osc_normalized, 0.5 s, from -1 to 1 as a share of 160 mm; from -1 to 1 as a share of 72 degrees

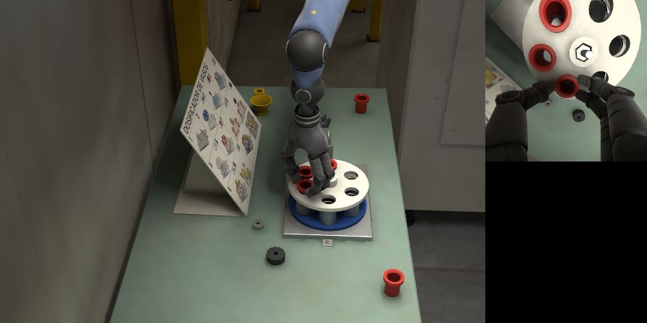R 676 -88 934, 0 2 -100, -80 61 2, 35, tips 0 -30 176, 15 28 178, -15 28 178. Base. Camera 567 1258 2009, 15 -79 -60, -99 -17 -3

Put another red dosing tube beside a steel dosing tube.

[-0.020, 0.026, 0.081, -0.003, -0.003, -0.006, 0.36, 0.000, -0.070, 0.011, 0.000, 0.065, 0.008, 0.000, 0.065, 0.008, 0.000, 0.000, 0.000]
